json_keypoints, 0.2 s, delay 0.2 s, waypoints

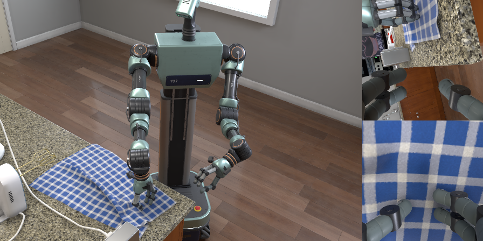R 697 -269 932, 3 8 -100, -69 73 4, 24, tips 0 -21 145, 12 20 146, -12 20 146. L 689 -43 999, 43 -81 -40, -4 42 -91, 36, tips 0 27 145, 12 -26 147, -12 -26 147. Camera 1742 -362 2061, -81 17 -56, 17 98 6
{"right": {"points": [693.5, -278.4, 1051.9, 712.1, -285.3, 931.5, 681.9, -253.4, 933.1], "thumb": [0.0, -21.1, 145.0], "index": [11.5, 19.6, 146.4], "middle": [-11.5, 20.2, 146.3]}, "left": {"points": [637.4, 54.5, 1046.9, 688.2, -30.7, 973.8, 690.5, -54.4, 1024.6], "thumb": [0.0, 27.2, 145.4], "index": [11.5, -26.1, 147.0], "middle": [-11.5, -25.9, 146.7]}}

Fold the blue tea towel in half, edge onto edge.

{"right": {"points": [678.9, -256.6, 1046.2, 695.1, -264.2, 925.5, 663.1, -233.6, 927.4], "thumb": [0.0, -21.8, 145.6], "index": [11.5, 19.3, 146.3], "middle": [-11.5, 20.3, 146.3]}, "left": {"points": [638.9, 54.0, 1046.4, 689.6, -31.1, 973.2, 691.9, -54.9, 1023.9], "thumb": [0.0, 27.9, 146.1], "index": [11.5, -26.3, 147.0], "middle": [-11.5, -26.0, 146.6]}}
